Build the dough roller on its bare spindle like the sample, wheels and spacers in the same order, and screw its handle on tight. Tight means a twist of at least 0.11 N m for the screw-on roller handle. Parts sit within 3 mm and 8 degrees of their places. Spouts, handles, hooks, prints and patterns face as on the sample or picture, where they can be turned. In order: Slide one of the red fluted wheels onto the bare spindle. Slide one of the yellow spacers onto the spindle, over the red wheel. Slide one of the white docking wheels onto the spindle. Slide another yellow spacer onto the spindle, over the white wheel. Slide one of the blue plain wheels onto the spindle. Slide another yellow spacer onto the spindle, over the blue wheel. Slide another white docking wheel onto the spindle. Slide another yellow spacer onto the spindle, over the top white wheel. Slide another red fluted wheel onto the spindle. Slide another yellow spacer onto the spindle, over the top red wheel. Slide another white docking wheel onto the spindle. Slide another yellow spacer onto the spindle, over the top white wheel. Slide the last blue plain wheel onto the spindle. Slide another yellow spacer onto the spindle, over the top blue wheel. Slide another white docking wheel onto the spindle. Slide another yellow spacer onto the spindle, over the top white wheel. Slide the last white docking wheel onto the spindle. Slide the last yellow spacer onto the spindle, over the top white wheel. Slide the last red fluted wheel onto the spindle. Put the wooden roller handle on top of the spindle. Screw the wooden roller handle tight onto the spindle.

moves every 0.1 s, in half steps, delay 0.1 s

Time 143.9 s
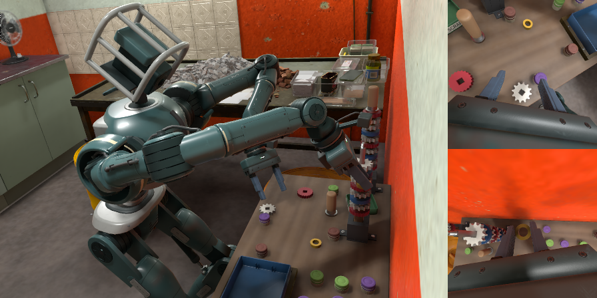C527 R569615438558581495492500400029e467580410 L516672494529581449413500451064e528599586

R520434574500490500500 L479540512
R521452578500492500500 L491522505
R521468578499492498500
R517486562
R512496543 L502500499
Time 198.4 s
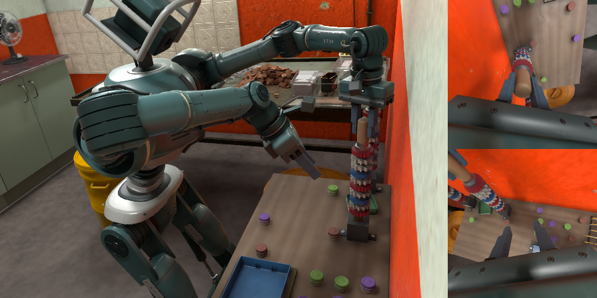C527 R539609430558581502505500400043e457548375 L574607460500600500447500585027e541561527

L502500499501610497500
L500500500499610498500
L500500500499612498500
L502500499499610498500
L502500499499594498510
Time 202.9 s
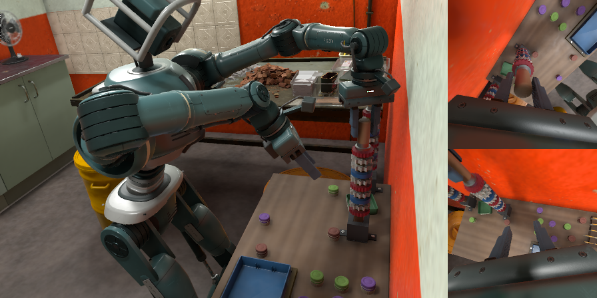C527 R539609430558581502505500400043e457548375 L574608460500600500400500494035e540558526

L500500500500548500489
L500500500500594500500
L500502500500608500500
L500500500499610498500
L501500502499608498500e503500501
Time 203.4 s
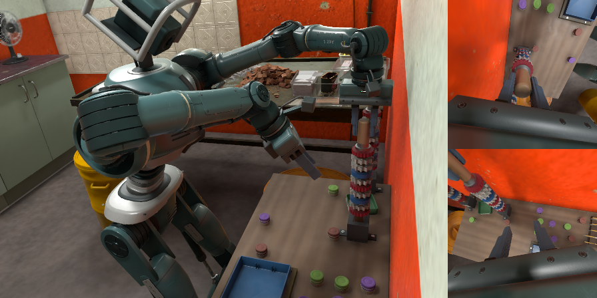C527 R539609430558581502505500400043e457548375 L574608460500600500418500557027e541561527

L502500499499608498496
L502500499501610497500
L500500500500472500500
hold
hold
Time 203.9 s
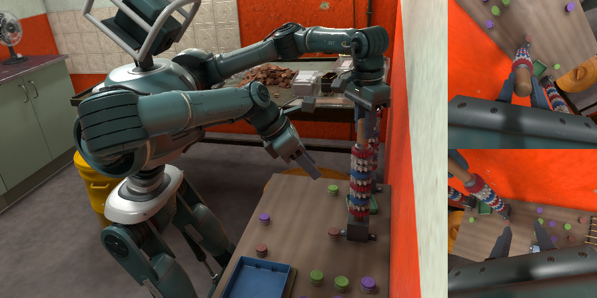C527 R539609430558581502505500400043e457548375 L574608460500600500451500587027e541561526

hold
hold
L498500501498508501504
L498500501498514501500
L500500500500518500500
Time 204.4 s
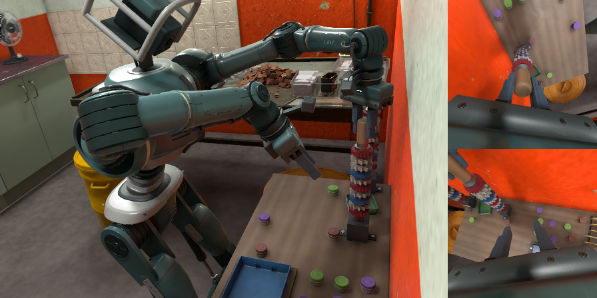C527 R539609430558581502505500400043e457548375 L574608460500600500448500585027e541561527

L499500498500518500500
L499500498501518502500
L500500500500518500500
L498500501498518501500
L498500501498516501500
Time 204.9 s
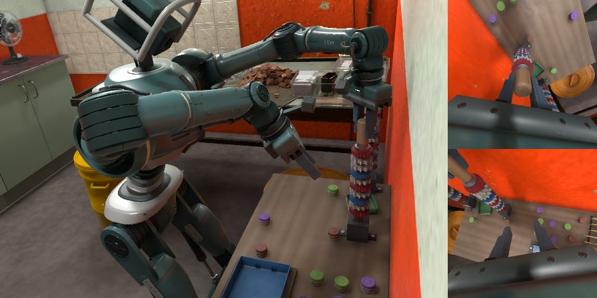C527 R539609430558581502505500400043e457548375 L574608460500600500463500593027e541561527

L499500498500516500500
L499500498501518502500
L500500500501518502500
L498500501498518501500
L498500501498518501500
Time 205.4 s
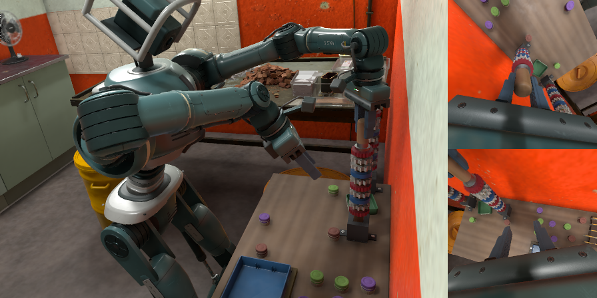C527 R539609430558581502505500400043e457548375 L574608460500600500477500597027e541562526

L498500501500518500500
L500500500500494500500
hold
hold
hold
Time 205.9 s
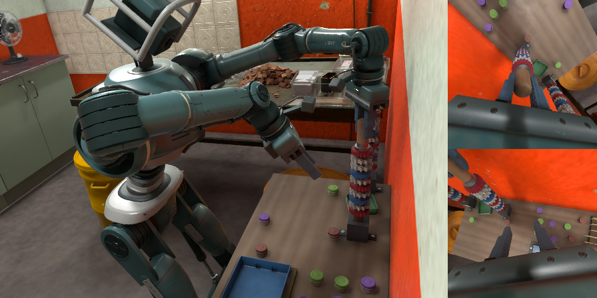C527 R539609430558581502505500400043e457548375 L574608460499600500479500598027e541562526

hold
L500500500499500498519
L500496500499500498540
L500478500500500500540
L499456503500500500532
L492436507
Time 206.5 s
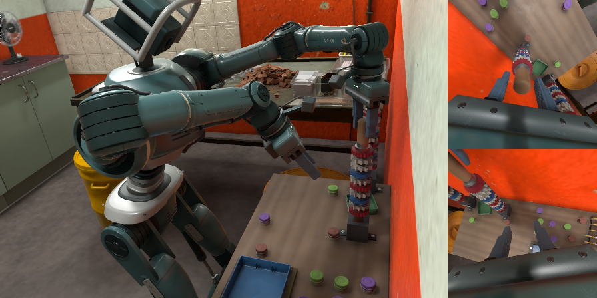C527 R539609430558581502505500400043e457548375 L574603460500600500479500598056e540560526

L481428518
L460448541
L442478561
L436496567
L441502563
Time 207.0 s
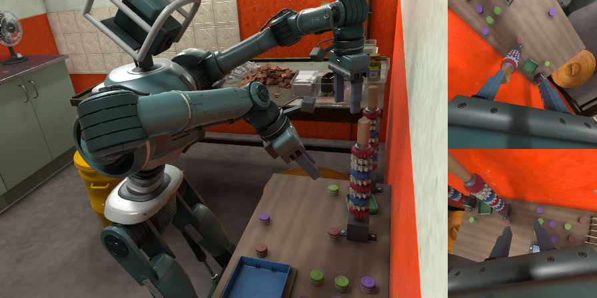C527 R539609430558581503505500400043e457548375 L561592473500600499479501598070e540554541

L452504548
L468502534e496494540
L483502517
hold
hold
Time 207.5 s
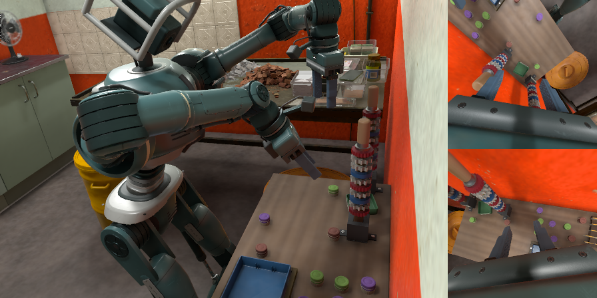C527 R539609430558581502505500400043e457548375 L555592479500600499479501598070e540553551

hold
hold
hold
hold
hold
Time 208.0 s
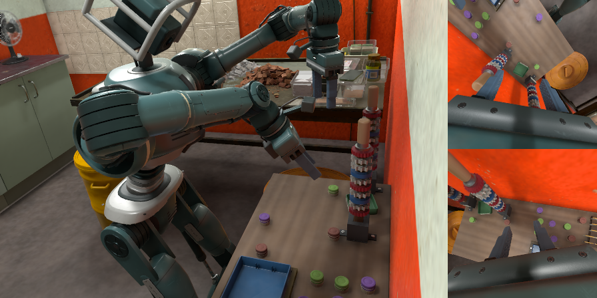C527 R539609430558581502505500400043e457548375 L555592479499600499479500598070e540553551

hold
hold
hold
hold
hold
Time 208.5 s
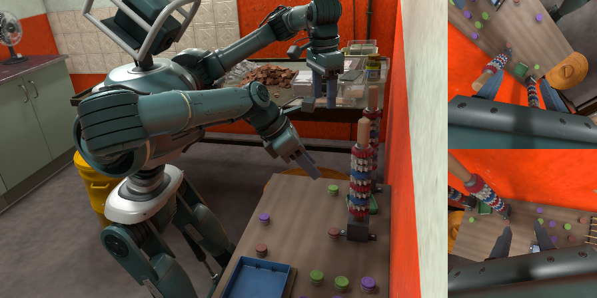C527 R539609430558581502505500400043e457548375 L555592479499600499479500598070e540553551

done
